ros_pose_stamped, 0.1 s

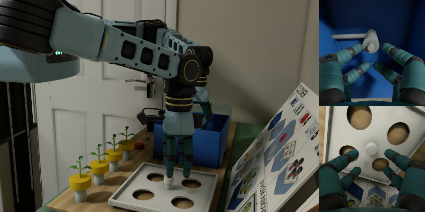R 498 -221 940, 0 0 -100, -25 97 0, 43, tips 19 -30 131, 19 29 131, -19 29 131, -19 -29 131. L 525 68 952, 0 0 -100, -98 22 0, 31, tips 20 24 130, 19 -23 130, -19 -11 127, -19 10 127. Base. Camera 555 -832 1219, -16 96 -22, 99 17 3
right_pose: {position: {x: 0.4976, y: -0.2208, z: 0.9399}, orientation: {x: 0.125, y: -0.992, z: 0.000, w: 0.001}}
right_gripper: {position: 0.0432}
right_thumb: {thumb_x: 0.0186, thumb_y: -0.0299, thumb_z: 0.1312}
right_index: {index_x: 0.0186, index_y: 0.0295, index_z: 0.1314}
right_middle: {middle_x: -0.0186, middle_y: 0.0295, middle_z: 0.1314}
right_ring: {ring_x: -0.0186, ring_y: -0.0295, ring_z: 0.1314}
left_pose: {position: {x: 0.5255, y: 0.0678, z: 0.9517}, orientation: {x: 0.624, y: -0.781, z: 0.001, w: 0.000}}
left_gripper: {position: 0.0313}
left_thumb: {thumb_x: 0.0196, thumb_y: 0.0241, thumb_z: 0.1300}
left_index: {index_x: 0.0186, index_y: -0.0234, index_z: 0.1305}
left_middle: {middle_x: -0.0186, middle_y: -0.0108, middle_z: 0.1274}
left_ring: {ring_x: -0.0186, ring_y: 0.0105, ring_z: 0.1273}
base: {forward: 0.0000, left: 0.0000, turn_left: 0.000}

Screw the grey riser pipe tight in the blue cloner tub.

right_pose: {position: {x: 0.4972, y: -0.2209, z: 0.9407}, orientation: {x: 0.124, y: -0.992, z: 0.000, w: 0.000}}
right_gripper: {position: 0.0435}
right_thumb: {thumb_x: 0.0186, thumb_y: -0.0302, thumb_z: 0.1313}
right_index: {index_x: 0.0186, index_y: 0.0297, index_z: 0.1315}
right_middle: {middle_x: -0.0186, middle_y: 0.0297, middle_z: 0.1315}
right_ring: {ring_x: -0.0186, ring_y: -0.0297, ring_z: 0.1315}
left_pose: {position: {x: 0.4891, y: 0.0657, z: 1.0052}, orientation: {x: 0.658, y: -0.753, z: 0.000, w: 0.000}}
left_gripper: {position: 0.0577}
left_thumb: {thumb_x: 0.0186, thumb_y: 0.0351, thumb_z: 0.1310}
left_index: {index_x: 0.0186, index_y: -0.0374, index_z: 0.1305}
left_middle: {middle_x: -0.0186, middle_y: -0.0328, middle_z: 0.1304}
left_ring: {ring_x: -0.0186, ring_y: 0.0325, ring_z: 0.1303}
base: {forward: 0.0000, left: -0.0001, turn_left: 0.000}
